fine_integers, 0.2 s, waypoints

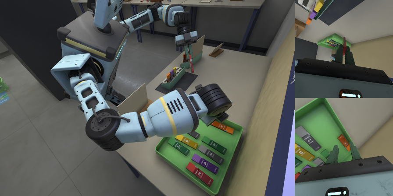R 636 -348 101, 30 36 -89, 73 51 45, 35. L 560 -15 185, 19 -68 -71, 98 16 11, 8. Base. Camera 459 -692 582, -18 67 -72, 98 11 -13
63597,-34840,10138,13206,26372,7086,3514,56030,-1549,18525,16120,18213,-5380,811,0,0,0

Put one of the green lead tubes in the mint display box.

63736,-38508,8781,11819,28225,3940,3514,53481,2229,18934,18138,17320,-4062,593,7,23,-8
